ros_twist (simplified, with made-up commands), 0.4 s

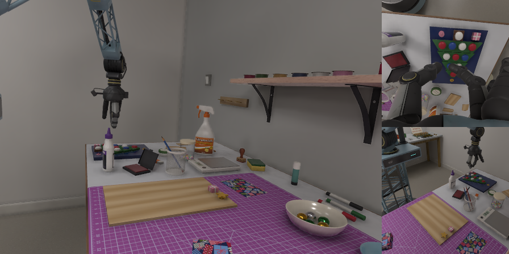R 557 481 165, 0 0 -100, 5 100 0, 14, tips 0 -20 176, 30 125 157, 0 18 178, -30 123 159. Camera 329 -695 344, 48 86 -15, 88 -48 7

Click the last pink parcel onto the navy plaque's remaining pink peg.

twist: {linear: {x: 0.096, y: -0.201, z: 0.082}, angular: {x: 0.00, y: 0.01, z: 0.02}}
gripper: {position: 0.015}
thumb: {thumb_x: 0.000, thumb_y: 0.000, thumb_z: 0.000}
index: {index_x: 0.000, index_y: 0.000, index_z: 0.000}
middle: {middle_x: 0.000, middle_y: 0.000, middle_z: 0.000}
ring: {ring_x: 0.000, ring_y: 0.000, ring_z: 0.000}
